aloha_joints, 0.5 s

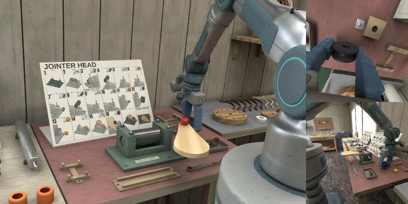R joints 21 62 75 2 39 70, 664 -243 839, 6 0 -100, 100 -4 6, 59. Torso joints 256. Base. Camera -233 518 1283, 80 -52 -30, -53 -85 8
[0.374, 1.081, 1.315, 0.033, 0.684, 1.213, 0.66, 0.256, 0.000, 0.000, 0.000]

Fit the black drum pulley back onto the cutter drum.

[0.272, 0.917, 1.649, 0.030, 0.516, 1.315, 0.51, 0.257, 0.000, 0.000, 0.000]
